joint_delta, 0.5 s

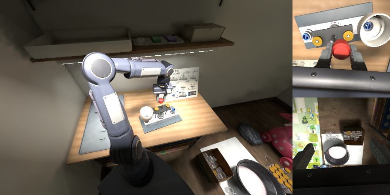R joints -20 -8 -25 102 -24 85 26, 326 -345 342, 0 0 -100, 47 88 0, 110. L joints 37 15 42 100 -28 75 62, 409 275 261, -4 -5 -100, -74 67 0, 32. Torso joints 556. Base. Head 43 47. Camera 30 54 749, 50 46 -73, 68 -73 0

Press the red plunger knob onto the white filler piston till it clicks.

R500500500501500500500500 L479549521454468524538480 B500500500
